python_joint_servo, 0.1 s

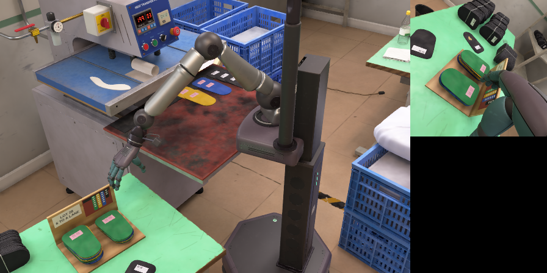R joints -44 44 5 87 37 19 -59, 426 488 192, 1 -1 -100, 29 96 0, 96, tips 15 -18 120, 21 111 121, 3 112 122, -13 112 119, -28 108 100. Torso joints 722. Base. Camera -477 1481 1296, 41 -71 -58, -88 -47 -5
arm.servo_j([-0.767, 0.768, 0.087, 1.514, 0.654, 0.337, -1.032])
arm.gripper.move(0.096)
arm.move_thumb(0.015, -0.018, 0.120)
arm.move_index(0.021, 0.111, 0.121)
arm.move_middle(0.003, 0.112, 0.122)
arm.move_ring(-0.013, 0.112, 0.119)
arm.move_little(-0.028, 0.108, 0.100)
torso.move(0.722)
base.move(0.000, 0.000, 0.000)

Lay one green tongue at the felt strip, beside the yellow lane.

arm.servo_j([-0.909, 0.911, -0.005, 1.341, 0.673, 0.338, -0.930])
arm.move_thumb(0.016, -0.018, 0.120)
arm.move_index(0.021, 0.112, 0.121)
arm.move_middle(0.004, 0.112, 0.122)
arm.move_ring(-0.013, 0.113, 0.118)
arm.move_little(-0.028, 0.110, 0.098)
